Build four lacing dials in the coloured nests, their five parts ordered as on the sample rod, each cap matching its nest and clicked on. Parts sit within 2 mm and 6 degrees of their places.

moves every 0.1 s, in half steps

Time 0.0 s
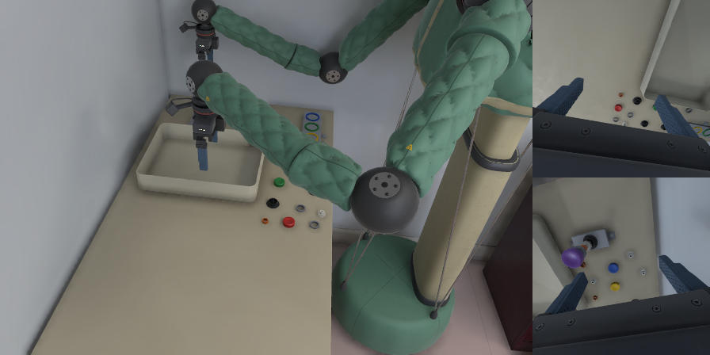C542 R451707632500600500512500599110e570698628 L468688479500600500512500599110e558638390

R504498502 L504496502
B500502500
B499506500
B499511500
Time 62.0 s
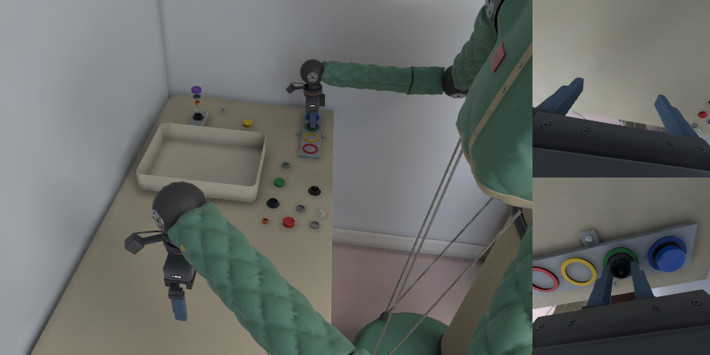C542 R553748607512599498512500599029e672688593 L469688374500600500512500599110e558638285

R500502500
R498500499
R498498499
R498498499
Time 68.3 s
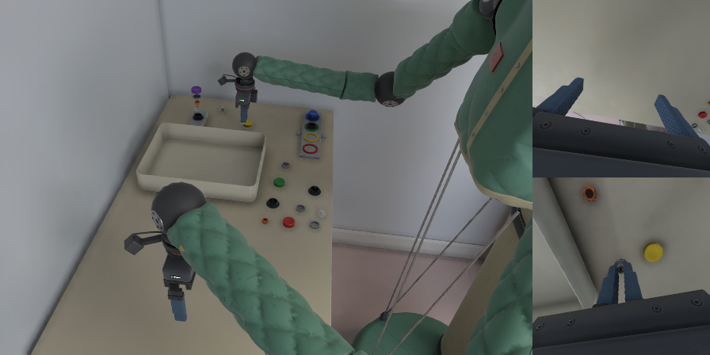C542 R490738597499600500512500599010e614693584 L469688374500600500512500599110e559638284

R610480516
R614486518
R611494519
R610498516
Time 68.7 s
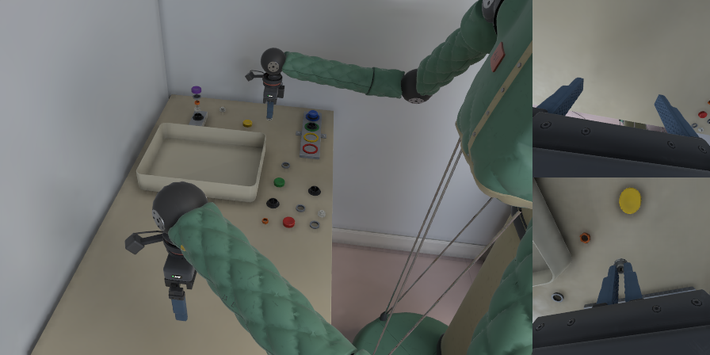C542 R514736601499600500512500599010e637693590 L469688374500600500512500599110e559638284

R611500514e594496508
R613500515
R604500515
R595502515
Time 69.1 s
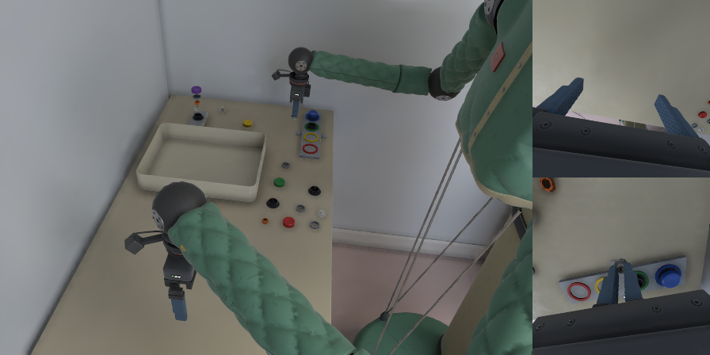C542 R537736604499600500512500599010e661691593 L469688374500600500512500599110e558638284

R581504511
R569504509
R555506507
R542510505
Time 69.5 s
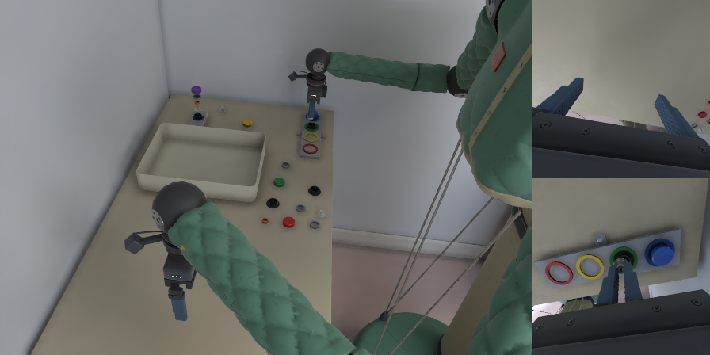C542 R551738606500600499512501599010e676688593 L469688374500600500512500599110e558638285

R523516503
R509520500
R503512499
hold
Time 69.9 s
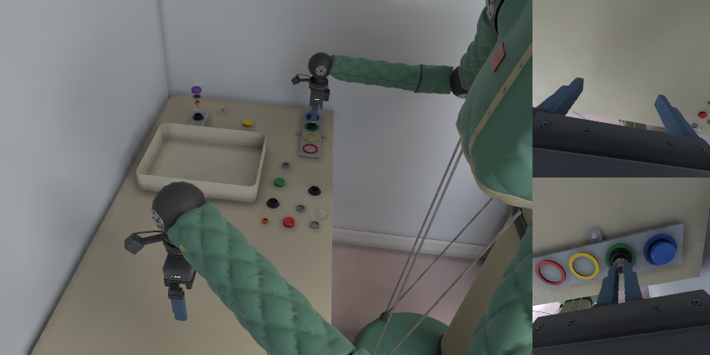C542 R553741607500600500512501599010e679688592 L469688374500600500512500599110e558638285

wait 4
R501498498
hold
R501496498
hold
hold
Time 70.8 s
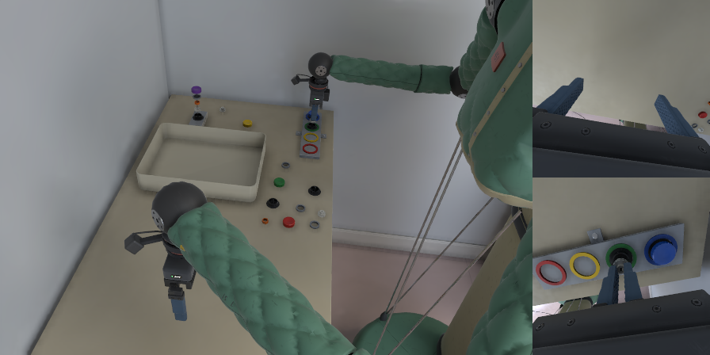C542 R553741607500600500512500599010e679688592 L469688374500600500512500599110e558638285

R500498500
R500502500
R501506498
R501510498
